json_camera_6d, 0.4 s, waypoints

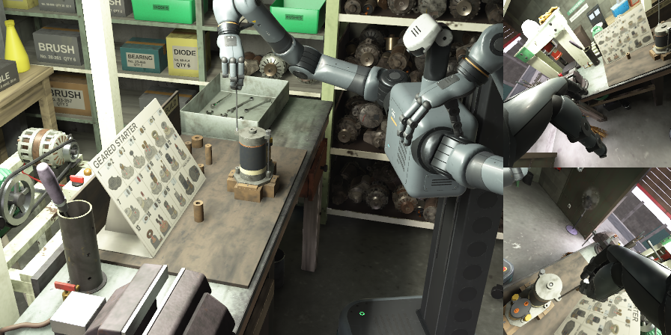R -43 -239 1819, 0 90 43, 9 43 -90, 6, tips 16 35 123, 25 59 125, 6 56 124, -14 43 56. L 373 -74 1335, 1 87 49, 100 -5 7, 96, tips 17 13 122, 29 -106 123, 6 -107 125, -18 -107 121. Base. Camera 1848, -1 -87 -49
{"right": {"position": [-0.043, -0.239, 1.819], "rotation": [0.996, -0.038, 0.081, 0.089, 0.433, -0.897], "gripper": 0.006, "thumb": [0.016, 0.035, 0.123], "index": [0.025, 0.059, 0.125], "middle": [0.006, 0.056, 0.124], "ring": [-0.014, 0.043, 0.056]}, "left": {"position": [0.373, -0.074, 1.335], "rotation": [-0.083, -0.486, 0.870, 0.996, -0.050, 0.067], "gripper": 0.096, "thumb": [0.017, 0.013, 0.122], "index": [0.029, -0.106, 0.123], "middle": [0.006, -0.107, 0.125], "ring": [-0.018, -0.107, 0.121]}, "base": [0.000, 0.000, 0.000]}

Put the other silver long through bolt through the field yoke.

{"right": {"position": [-0.043, -0.174, 1.857], "rotation": [0.996, -0.038, 0.081, 0.089, 0.432, -0.897], "gripper": 0.000, "thumb": [0.018, 0.051, 0.118], "index": [0.024, 0.050, 0.122], "middle": [0.006, 0.051, 0.122], "ring": [-0.013, 0.043, 0.056]}, "left": {"position": [0.373, -0.074, 1.335], "rotation": [-0.083, -0.486, 0.870, 0.996, -0.050, 0.067], "gripper": 0.096, "thumb": [0.017, 0.013, 0.122], "index": [0.029, -0.106, 0.123], "middle": [0.006, -0.107, 0.125], "ring": [-0.018, -0.107, 0.121]}, "base": [0.000, 0.000, 0.000]}
